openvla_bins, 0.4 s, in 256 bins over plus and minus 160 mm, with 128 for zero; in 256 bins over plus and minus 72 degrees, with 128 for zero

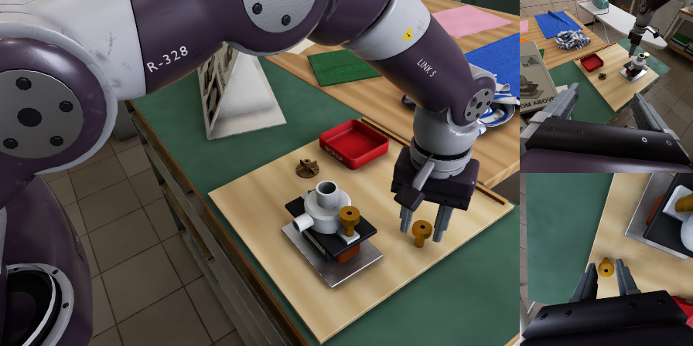R 241 78 565, 12 75 65, -87 -23 44, 35. L -178 -190 635, 89 43 18, -21 72 -66, 94. Base. Camera 1393, -14 -75 -65

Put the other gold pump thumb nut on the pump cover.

128 129 129 128 128 128 94 128 128 128 128 128 128 255 128 128 128
